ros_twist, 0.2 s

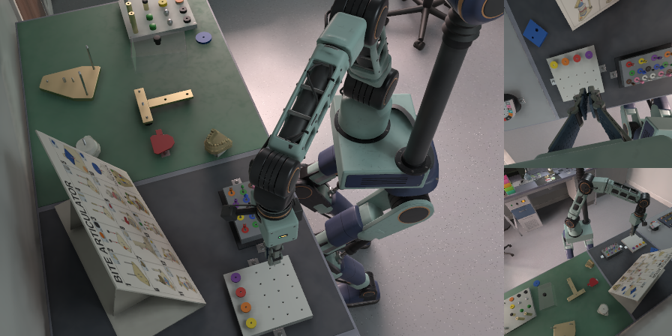R 289 449 129, 0 1 -100, 30 -95 -1, 5. Base. Camera 325 976 1138, 0 -60 -80, -100 1 -1

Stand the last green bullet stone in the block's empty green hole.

twist: {linear: {x: 0.063, y: -0.206, z: -0.001}, angular: {x: 0.00, y: 0.00, z: 0.00}}
gripper: {position: 0.000}
cmd_vel: {linear: {x: 0.000, y: 0.000}, angular: {z: 0.00}}
